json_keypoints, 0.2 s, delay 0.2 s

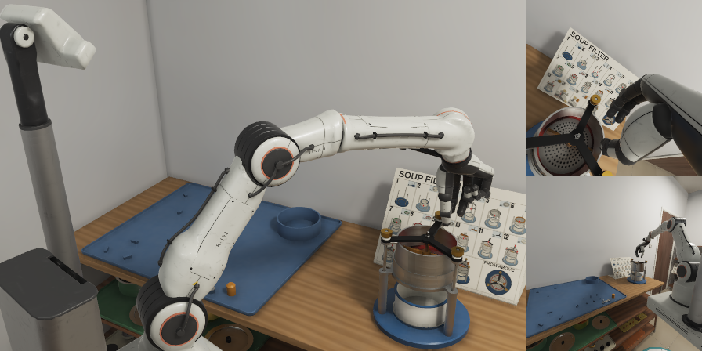R 759 -204 321, -1 0 -100, 99 15 -1, 43, tips 21 34 177, 33 98 178, 9 99 178, -14 57 94, -30 56 85. Base. Camera -442 -795 1036, 63 65 -42, 71 -71 -4
{"arm": {"points": [760.2, -203.7, 441.4, 727.8, -208.7, 321.8, 789.9, -199.3, 321.1], "thumb": [21.1, 34.4, 176.6], "index": [33.3, 98.3, 178.0], "middle": [8.8, 98.7, 178.4], "ring": [-14.1, 56.9, 93.6], "little": [-29.9, 55.7, 84.6]}, "base": [0.0, 0.0, 0.000]}

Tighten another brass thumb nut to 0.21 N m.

{"arm": {"points": [802.9, -164.8, 429.8, 773.1, -177.3, 310.0, 830.4, -151.5, 309.6], "thumb": [21.0, 34.5, 176.6], "index": [33.3, 98.8, 177.9], "middle": [9.3, 99.0, 178.1], "ring": [-14.2, 57.3, 93.4], "little": [-30.1, 55.4, 84.1]}, "base": [0.0, -0.1, 0.000]}
